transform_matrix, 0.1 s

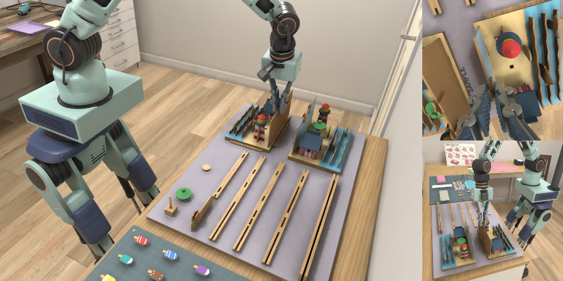R 499 306 141, 2 22 -97, -100 0 -2, 9. Base. Camera 718 -564 662, -37 71 -60, 88 47 1
matrix: 0.004 -1.000 0.019 0.499 -0.975 0.000 0.224 0.306 -0.224 -0.019 -0.974 0.141; gripper: 0.009
base: 0.000 0.000 0.000

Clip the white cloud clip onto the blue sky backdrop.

matrix: 0.004 -1.000 0.018 0.498 -0.997 -0.002 0.078 0.309 -0.078 -0.018 -0.997 0.138; gripper: 0.000
